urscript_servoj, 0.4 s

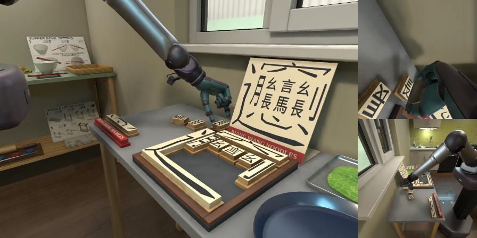R joints -32 65 -36 89 -69 5 80, 661 -26 50, 0 -49 -87, 100 1 -1, 40, tips 15 9 124, 15 84 125, 6 43 74, -10 40 66, -21 39 59. Torso joints 674. Base. Camera 146 -486 288, 56 75 -35, 80 -60 -1
servoj([-0.5518, 1.1405, -0.6204, 1.5462, -1.2045, 0.0839, 1.4046])
rq_move(148)
set_thumb([0.015, 0.009, 0.124])
set_index([0.015, 0.084, 0.125])
set_middle([0.006, 0.043, 0.074])
set_ring([-0.010, 0.040, 0.066])
set_little([-0.021, 0.039, 0.059])
set_torso([0.674])
set_base([0.000, 0.000, 0.0000])

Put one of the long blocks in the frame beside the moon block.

servoj([-0.5517, 1.1563, -0.6150, 1.5254, -1.2062, 0.1002, 1.4074])
set_index([0.015, 0.085, 0.125])
set_little([-0.022, 0.040, 0.059])
set_base([0.000, 0.000, 0.0001])
